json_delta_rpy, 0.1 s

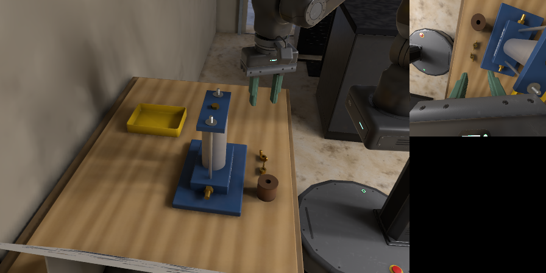R 505 240 1014, 0 0 -100, 96 28 0, 40. Base. Camera 592 883 1408, 6 -78 -62, -100 -8 0

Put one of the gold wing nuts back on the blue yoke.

{"arm": {"position": {"x": -5.4, "y": -2.9, "z": -21.4}, "rotation": {"roll": 0.0, "pitch": 0.2, "yaw": 3.7}}}
